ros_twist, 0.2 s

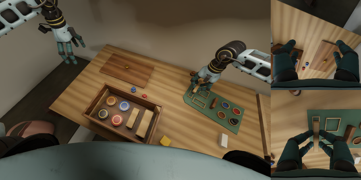R 454 -309 868, -1 1 -100, -56 -83 -1, 10, tips 18 -12 131, 19 14 131, -19 14 131, -19 -13 130. L 513 330 995, 0 -1 -100, 100 -1 0, 104, tips 19 60 131, 19 -60 131, -19 -60 132, -19 60 131. Base. Camera 120 5 1352, 50 4 -87, 8 -100 0

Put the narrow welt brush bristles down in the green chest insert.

right_twist: {linear: {x: 0.000, y: 0.002, z: -0.044}, angular: {x: 0.00, y: 0.00, z: 0.00}}
right_gripper: {position: 0.000}
right_thumb: {thumb_x: 0.000, thumb_y: 0.000, thumb_z: 0.000}
right_index: {index_x: 0.000, index_y: 0.000, index_z: 0.000}
right_middle: {middle_x: 0.000, middle_y: 0.000, middle_z: 0.000}
right_ring: {ring_x: 0.000, ring_y: 0.000, ring_z: 0.000}
left_twist: {linear: {x: 0.000, y: 0.000, z: 0.000}, angular: {x: 0.00, y: 0.00, z: 0.00}}
left_gripper: {position: 0.104}
left_thumb: {thumb_x: 0.000, thumb_y: 0.000, thumb_z: 0.000}
left_index: {index_x: 0.000, index_y: 0.000, index_z: 0.000}
left_middle: {middle_x: 0.000, middle_y: 0.000, middle_z: 0.000}
left_ring: {ring_x: 0.000, ring_y: 0.000, ring_z: 0.000}
cmd_vel: {linear: {x: 0.000, y: 0.000}, angular: {z: 0.00}}
